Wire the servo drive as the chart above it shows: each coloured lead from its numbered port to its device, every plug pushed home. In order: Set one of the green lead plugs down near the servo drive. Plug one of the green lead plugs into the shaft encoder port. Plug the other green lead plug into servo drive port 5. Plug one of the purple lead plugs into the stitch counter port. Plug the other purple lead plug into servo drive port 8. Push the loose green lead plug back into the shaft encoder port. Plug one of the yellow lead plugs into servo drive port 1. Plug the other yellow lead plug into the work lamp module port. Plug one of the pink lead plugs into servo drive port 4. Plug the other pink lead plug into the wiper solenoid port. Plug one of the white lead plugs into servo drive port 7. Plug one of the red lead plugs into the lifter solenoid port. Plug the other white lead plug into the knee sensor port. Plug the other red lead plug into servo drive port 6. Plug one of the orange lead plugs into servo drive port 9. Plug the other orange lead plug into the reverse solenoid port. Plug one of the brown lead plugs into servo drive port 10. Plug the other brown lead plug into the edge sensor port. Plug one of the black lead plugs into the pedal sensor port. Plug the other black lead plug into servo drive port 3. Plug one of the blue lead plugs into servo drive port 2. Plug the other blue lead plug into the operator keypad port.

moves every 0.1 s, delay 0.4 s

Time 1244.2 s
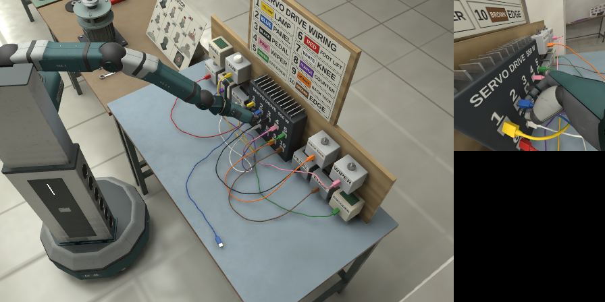C553 R527800520561557556564507424009t513530624i515563626m507545562e403721512

Rt501499500
Rm500500503
R500500502m500500502
Rm500500502
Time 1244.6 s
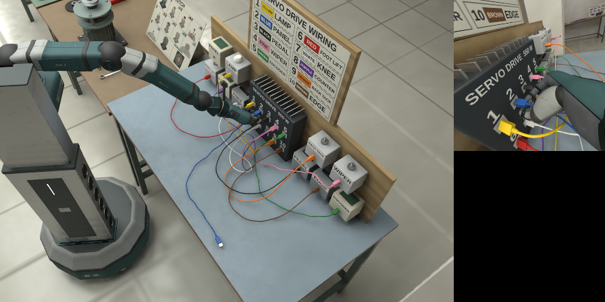C553 R527801520561557556564507424009t514530624i515564626m507544566e403720512

R500500501500500500500
Rm499500502
Rm499500502
hold
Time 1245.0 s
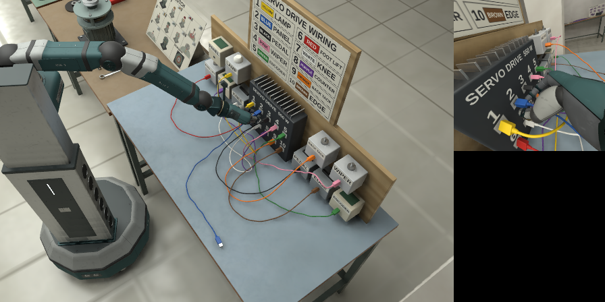C553 R527801520560557556564507424010t515529624i515565626m507543572e403720513

Rt500505500i500494500
hold
Rt500505500i500498499
Rt500502500
Rt501505499i502491498
Rt501511496i502485496m500500497
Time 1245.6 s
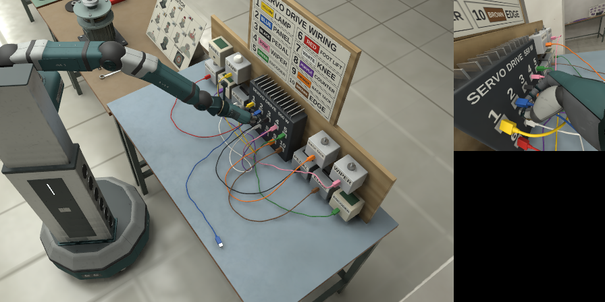C553 R527801520560557556564507424005t515532624i515561626m506543574e403721513

Rt502515495i503481494
Rm500500497
Rt502518493i503480492m500500497
Rt503528488i505472487m500500497
